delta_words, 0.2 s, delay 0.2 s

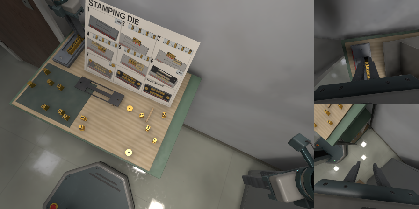R 344 512 -32, -1 100 1, 98 0 18, 50. L -286 653 569, 11 99 -5, 91 -12 -41, 15. Base. Camera 717, 10 94 34, 99 -10 0

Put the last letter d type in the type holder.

L right 2 down 5 near 2 tipaway 3 tipleft 6 close 15 B500500500
